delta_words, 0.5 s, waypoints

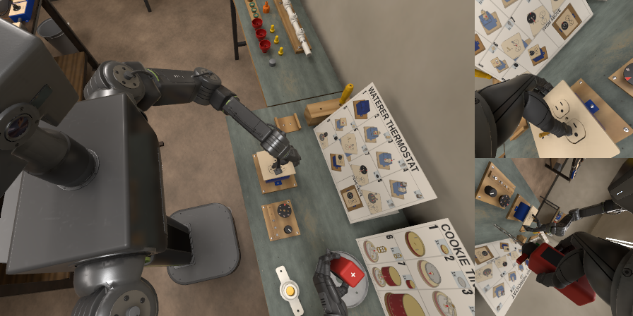R 213 662 -2, 66 26 71, -73 0 68, 36, tips 19 10 104, 17 59 106, 2 57 106, -10 55 102, -24 83 88. L 129 860 341, -24 97 -1, -95 -24 -19, 72, tips 13 3 104, 18 -83 105, 3 -82 105, -11 -83 102, -23 -84 88. Base. Camera 953, -5 92 40, 100 6 0

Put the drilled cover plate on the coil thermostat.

R up 1 away 1 tipaway 0 close 15t496528493i500486496m501491496r500497499l500500500 L up 13 open 1t500500500i500501500m500501500r500500500l500503501 B500500500
